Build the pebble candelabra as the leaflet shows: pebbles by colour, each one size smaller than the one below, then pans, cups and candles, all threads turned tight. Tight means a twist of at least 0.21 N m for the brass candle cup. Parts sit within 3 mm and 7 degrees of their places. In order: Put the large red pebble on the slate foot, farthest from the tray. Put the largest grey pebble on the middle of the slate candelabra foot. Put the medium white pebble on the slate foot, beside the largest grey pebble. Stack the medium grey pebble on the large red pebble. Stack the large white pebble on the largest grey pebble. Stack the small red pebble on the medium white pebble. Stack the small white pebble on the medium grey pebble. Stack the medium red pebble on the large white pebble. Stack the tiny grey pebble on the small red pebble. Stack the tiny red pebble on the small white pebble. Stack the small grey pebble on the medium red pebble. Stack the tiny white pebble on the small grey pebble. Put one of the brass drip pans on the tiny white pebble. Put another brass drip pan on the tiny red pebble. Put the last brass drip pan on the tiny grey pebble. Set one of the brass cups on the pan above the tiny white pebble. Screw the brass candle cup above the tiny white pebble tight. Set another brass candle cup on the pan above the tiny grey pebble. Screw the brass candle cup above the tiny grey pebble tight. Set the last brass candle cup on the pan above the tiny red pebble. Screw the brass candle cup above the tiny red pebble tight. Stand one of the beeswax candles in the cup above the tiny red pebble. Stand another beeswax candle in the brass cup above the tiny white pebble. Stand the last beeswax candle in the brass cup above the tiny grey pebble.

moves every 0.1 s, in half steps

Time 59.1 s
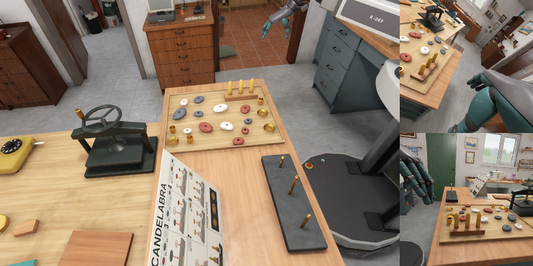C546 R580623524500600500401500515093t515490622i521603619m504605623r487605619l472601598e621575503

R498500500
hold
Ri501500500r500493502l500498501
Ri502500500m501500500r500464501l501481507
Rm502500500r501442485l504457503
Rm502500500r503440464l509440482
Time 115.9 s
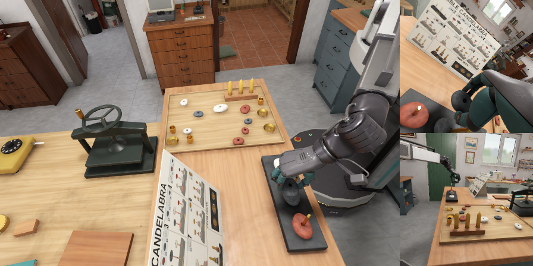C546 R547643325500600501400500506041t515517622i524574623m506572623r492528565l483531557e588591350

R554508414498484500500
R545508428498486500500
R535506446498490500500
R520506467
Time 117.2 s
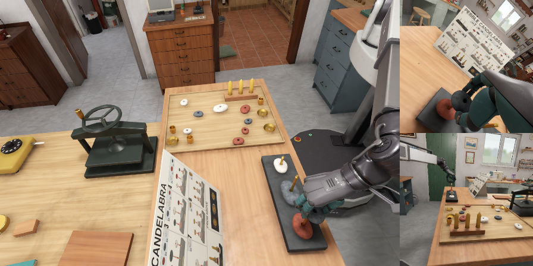C546 R557646309500600500400500496040t515517622i524574623m506572623r492528564l483531557e597594336

R494502504
R490506504
R492508504
R496508502
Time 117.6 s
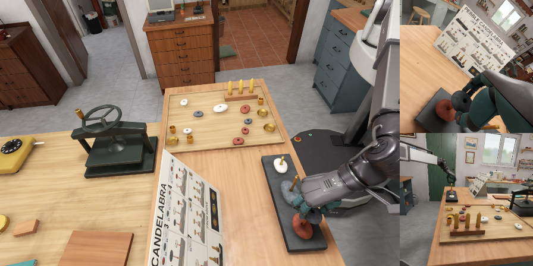C546 R556647310500600500400500496040t515517622i524574623m506572623r492529564l483531557e596595336

R496506504
R496506504
hold
R498502502
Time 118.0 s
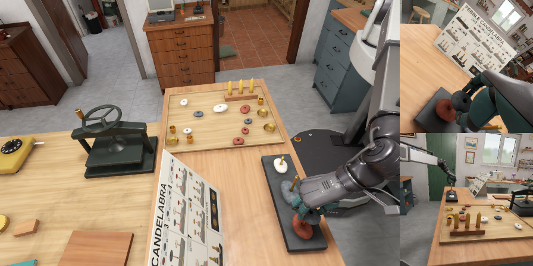C546 R556649310500600500400500496040t515517622i524574623m506572623r492529564l483531557e596596337

hold
hold
hold
R498502502
R498506502
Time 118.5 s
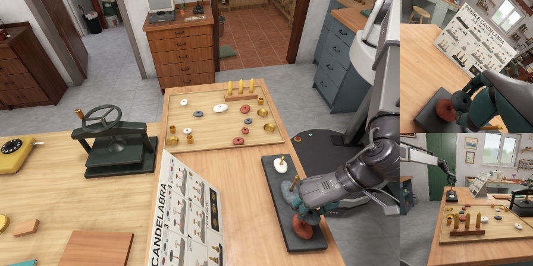C546 R556649310500600500400500496040t515517622i524574623m506572623r492529564l483531557e596597337

hold
hold
R500500502
hold
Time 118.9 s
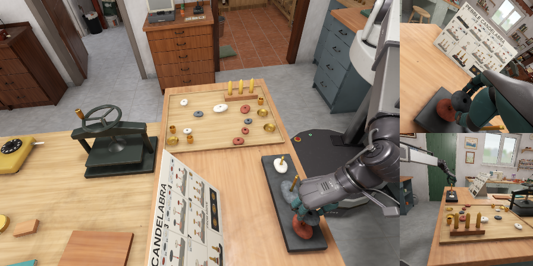C546 R556650310500600500400500496040t515517622i524574623m506572623r492529564l483531557e596598337

hold
hold
R498520504
R498542502
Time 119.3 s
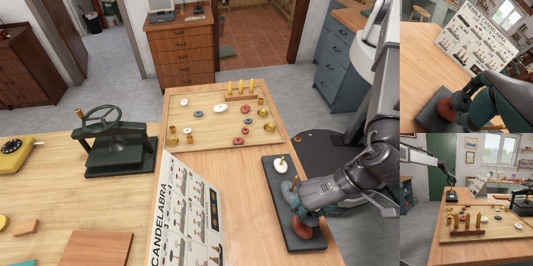C546 R556654310500600500400500496040t515517622i524574623m506572623r492529564l483531557e596599337

R498554502t503526493
R498554502
R500542502
R500524502
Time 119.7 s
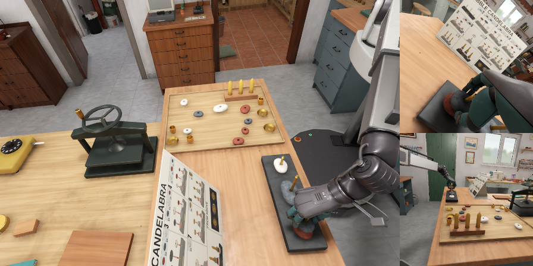C546 R556664310500600500400500496041t515517622i524574623m506572623r492529564l483531557e595609336

R500510502
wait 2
R498498502t502520495i499489498m500490497
Rt500507499i500496500m500497499r500500499
R498496502t500499500i500501500m500501500r500500501
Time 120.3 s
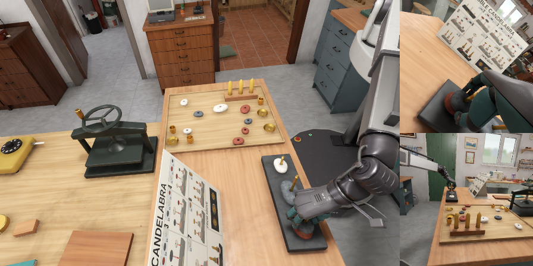C546 R556665310500600500400500496041t515517622i524574623m507572623r492529564l483531557e595610336

R498490502r499500500
R500472502i500501500m500501500r500500499
R500450502t500500499i500501500m500501500r500500499
R498424502t500498500i500504500m500505500r500500503l500500502
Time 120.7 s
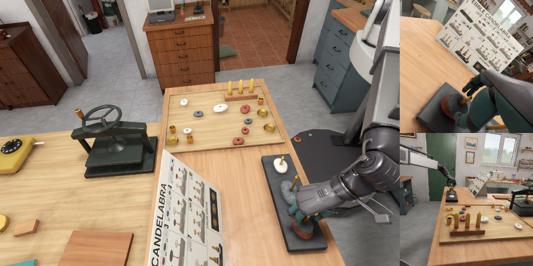C546 R556659310500600500400500496044t515516622i524576623m506574623r493529564l483531557e596605336

R498406508t500495500i500506500m500508500r499501506l500499506
R495410530500506500500t500493501i500508500m500510500l499501507
R491428558500514500500t500491500i500510500m500510500l500500507
R488460586500520500500t500494500m500508500r500502505l500502508
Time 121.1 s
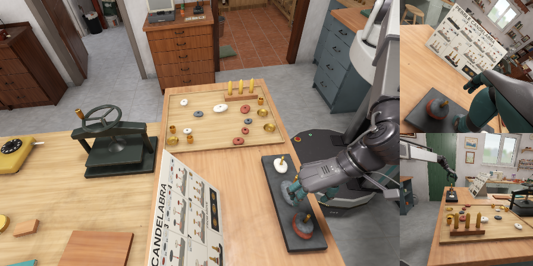C546 R555640318500600500400500503065t515507622i524587623m507586623r492530571l482531564e596590341

R485488601500522500500t500498500r500502505
R485504609500524500500r500501503l500502505
R485506611500524500500r499500502
R487504610502524500500r500500502
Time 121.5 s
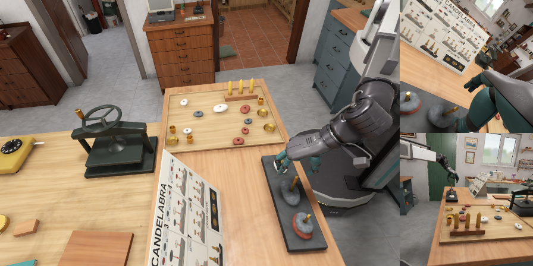C546 R552640341500600499402500520068t515506622i524589623m507589623r491531577l482532570e595589358

R485504607502526500500r500500501
R485504607502526498500
R485506607500524498500
R481508609500524500500
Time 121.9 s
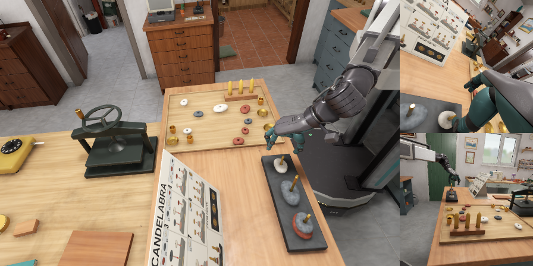C546 R549641363500600499407501537068t515506622i524589623m507589623r492531578l482533570e593590374

R479510607502526500500
R477512607502526500500
R475514607502526500500
R473516605502526500500
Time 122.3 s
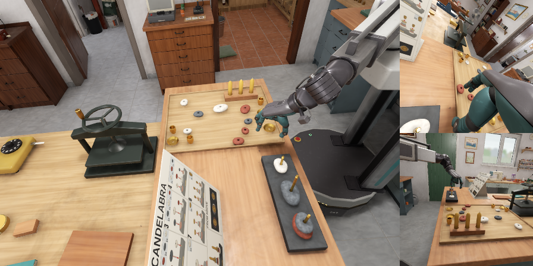C546 R545644386500600499416500554068t515506622i524589623m507589623r492531578l482533570e589592389

R471516605502526500500
R469518605500524500500
R467522603500524500500
R463524600502526500500
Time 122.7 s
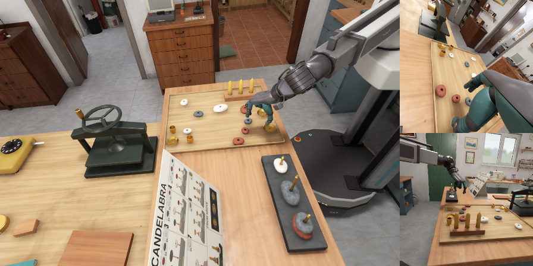C546 R538648407500600499427501569068t515506622i524589623m507589623r492531578l482533570e582595405

R461526598502526500500
R459526598502526500500
R459528598500526500500
R458530596500526500500
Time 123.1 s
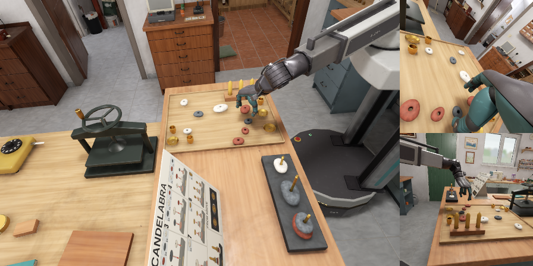C546 R530654428500600499442501581068t515506622i524589623m507589623r492531578l482533570e572600418

R456532596502526500500
R456532596502526500500
R456532596502524500500
R458530592502524500500
